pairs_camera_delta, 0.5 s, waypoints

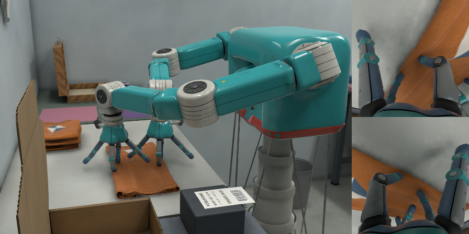R -49 130 1188, -2 96 27, -3 26 -96, 45, tips 0 -30 123, 96 0 109, 0 29 123, -92 0 112. L -179 140 1156, 2 96 28, 4 -28 96, 45, tips 0 29 123, 92 0 112, 0 -30 123, -96 0 109. Base. Camera 484, 0 -96 -28

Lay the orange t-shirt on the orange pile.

R: position x=+0 y=+7 z=+2 grip=+1 thumb thumb_x=+0 thumb_y=+0 thumb_z=+0 index index_x=+0 index_y=+0 index_z=+0 middle middle_x=+0 middle_y=+0 middle_z=+0 ring ring_x=-4 ring_y=+0 ring_z=-4 | L: position x=+1 y=+7 z=+2 grip=+1 thumb thumb_x=+0 thumb_y=+0 thumb_z=+0 index index_x=+3 index_y=+0 index_z=-3 middle middle_x=+0 middle_y=-1 middle_z=+0 ring ring_x=+0 ring_y=+0 ring_z=+0 | base forward=+0 left=+0 turn_left=+0.0
